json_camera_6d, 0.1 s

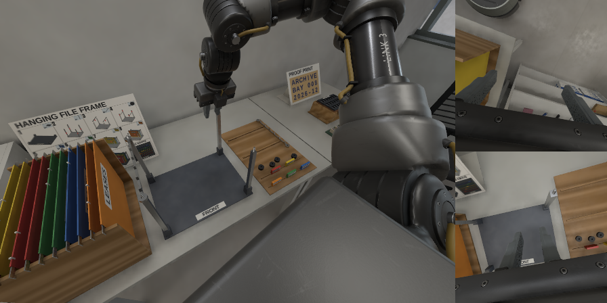R -52 -130 583, -17 43 89, 87 -36 34, 28. L -569 283 201, 0 68 73, -79 45 -42, 110. Base. Head -38 47. Camera 642, 0 -68 -73
{"right": {"position": [-0.052, -0.130, 0.583], "rotation": [-0.465, -0.829, 0.310, 0.868, -0.359, 0.343], "gripper": 0.028}, "left": {"position": [-0.569, 0.283, 0.201], "rotation": [0.617, 0.575, -0.537, -0.787, 0.452, -0.420], "gripper": 0.110}, "base": [0.000, 0.000, 0.000], "head": [-0.664, 0.820]}

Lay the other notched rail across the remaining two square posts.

{"right": {"position": [-0.010, -0.157, 0.608], "rotation": [-0.464, -0.830, 0.309, 0.869, -0.360, 0.339], "gripper": 0.028}, "left": {"position": [-0.569, 0.283, 0.201], "rotation": [0.617, 0.576, -0.537, -0.787, 0.451, -0.421], "gripper": 0.110}, "base": [0.000, 0.000, 0.000], "head": [-0.664, 0.820]}
